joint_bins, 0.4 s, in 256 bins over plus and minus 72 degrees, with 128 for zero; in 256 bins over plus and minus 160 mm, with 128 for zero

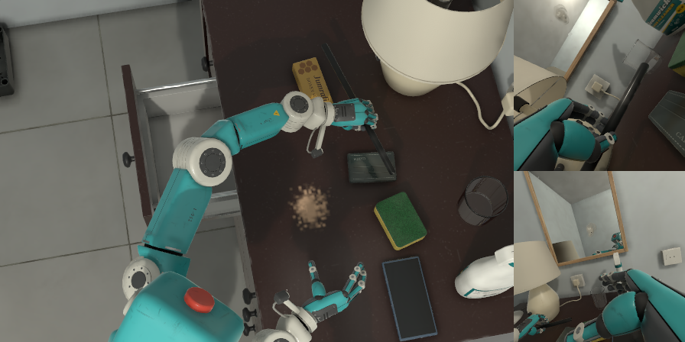R joints 109 16 -65 121 -148 79 -40, 354 106 1047, 33 90 -28, 94 -28 21, 63, tips 10 -8 81, 14 69 82, 3 70 83, -8 70 80, -19 69 68. L joints -50 119 29 55 29 23 83, 499 398 859, 57 -3 -82, -81 12 -57, 8, tips 12 -20 82, 13 -39 83, 3 -36 83, -8 -33 80, -18 -43 72. Torso joints 193. Camera 158 -153 2364, 7 31 -95, 98 -18 2

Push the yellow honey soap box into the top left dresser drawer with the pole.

128 127 129 128 128 129 127 255 128 128 128 128 128 128 128 128 128 128 128 128 128 128 128 132 129 123 130 134 128 124 0 128 128 128 128 128 128 128 128 128 128 128 128 128 128 128 123
